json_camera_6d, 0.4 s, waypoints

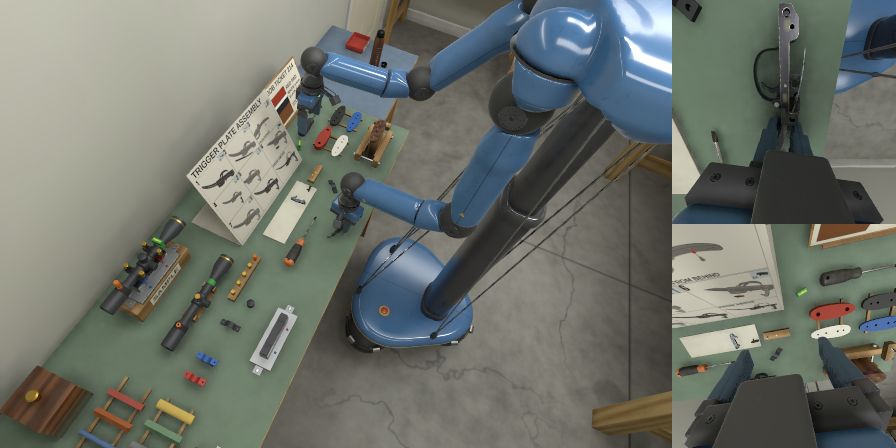R -89 -343 1324, -12 54 84, 39 -75 53, 94. L 24 6 1357, -11 54 83, 82 53 -23, 21. Base. Camera 1150, 12 -54 -84
{"right": {"position": [-0.089, -0.343, 1.324], "rotation": [-0.913, -0.389, 0.123, 0.391, -0.749, 0.535], "gripper": 0.094}, "left": {"position": [0.024, 0.006, 1.357], "rotation": [0.562, -0.657, 0.502, 0.819, 0.526, -0.229], "gripper": 0.021}, "base": [0.000, 0.000, 0.000]}

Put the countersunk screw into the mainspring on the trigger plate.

{"right": {"position": [-0.089, -0.343, 1.325], "rotation": [-0.913, -0.389, 0.123, 0.391, -0.749, 0.535], "gripper": 0.094}, "left": {"position": [0.024, 0.006, 1.357], "rotation": [0.562, -0.657, 0.502, 0.819, 0.526, -0.229], "gripper": 0.000}, "base": [0.000, 0.000, 0.000]}
